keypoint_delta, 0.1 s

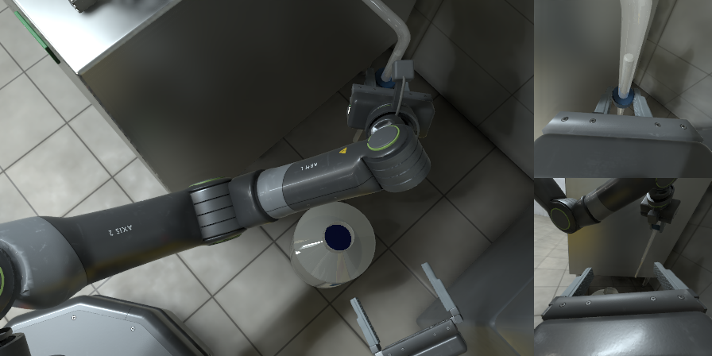R 190 781 41, -42 7 91, 84 -34 41, 110. L 181 707 357, 11 58 81, 99 1 -14, 34. Camera 1232, 0 96 27, 100 0 0

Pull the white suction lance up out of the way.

R500500500500500500500500499 L501475500495498502507499500
